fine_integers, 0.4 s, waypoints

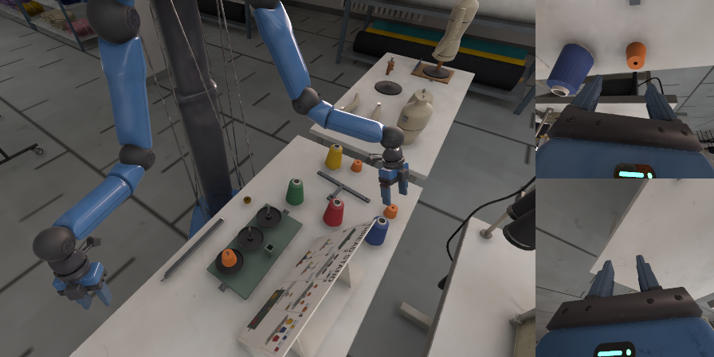R 434 -551 134, 19 -8 -98, 40 92 0, 40. L 629 404 114, 43 0 -90, 1 100 0, 76. Base. Camera 901 -305 884, -57 36 -74, 55 84 -1
43375,-55122,13422,5927,28748,-557,4049,62926,40441,11444,94,27014,-47,7582,0,0,0

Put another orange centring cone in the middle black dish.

43372,-55126,13415,5923,28733,-552,4049,63336,42312,5979,-109,27033,59,7582,3,-4,0
